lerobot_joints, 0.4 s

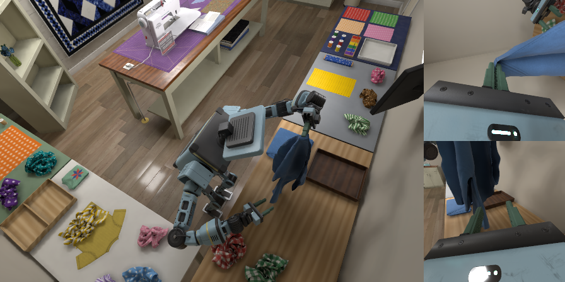R joints 86 79 -48 126 -46 22 -57, 490 -201 310, 49 86 -9, 85 -46 24, 50. L joints 142 23 -48 62 129 -72 -135, 523 51 653, 8 -98 -16, 34 18 -92, 3. Torso joints 373. Base. Camera 532 -683 1576, -34 46 -82, 87 49 -8
{"right_j1.pos": 85.6, "right_j2.pos": 78.9, "right_j3.pos": -47.8, "right_j4.pos": 126.5, "right_j5.pos": -45.9, "right_j6.pos": 21.8, "right_j7.pos": -56.8, "right_grip.pos": 46, "left_j1.pos": 141.8, "left_j2.pos": 23.3, "left_j3.pos": -48.3, "left_j4.pos": 61.6, "left_j5.pos": 128.8, "left_j6.pos": -71.9, "left_j7.pos": -134.8, "left_grip.pos": 3, "t1.pos": 372.6, "forward.pos": 0.0, "left.pos": 0.0, "turn_left.pos": 0.0}

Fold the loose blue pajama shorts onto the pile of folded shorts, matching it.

{"right_j1.pos": 83.8, "right_j2.pos": 77.8, "right_j3.pos": -47.3, "right_j4.pos": 124.9, "right_j5.pos": -40.0, "right_j6.pos": 23.1, "right_j7.pos": -53.9, "right_grip.pos": 46, "left_j1.pos": 140.2, "left_j2.pos": 20.7, "left_j3.pos": -45.3, "left_j4.pos": 58.0, "left_j5.pos": 132.6, "left_j6.pos": -76.3, "left_j7.pos": -139.0, "left_grip.pos": 0, "t1.pos": 372.7, "forward.pos": 0.0, "left.pos": 0.1, "turn_left.pos": 0.0}
